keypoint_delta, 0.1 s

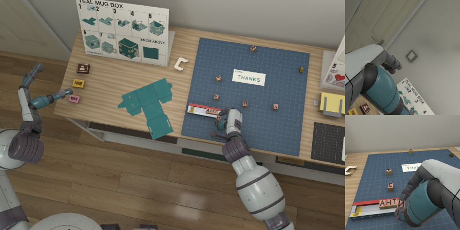R 100 1391 358, -42 86 29, 56 0 83, 5, tips 22 40 153, 24 77 155, 9 54 80. L -490 1024 409, 58 30 76, 78 5 -62, 119, tips 21 13 152, 30 -130 154, 6 -130 154. Base. Camera 1483, -7 96 26, 100 8 0

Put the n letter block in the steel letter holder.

R472501535495500490484500483t501512497i501489496m500501499 L500500500500500500500500500 B500500500
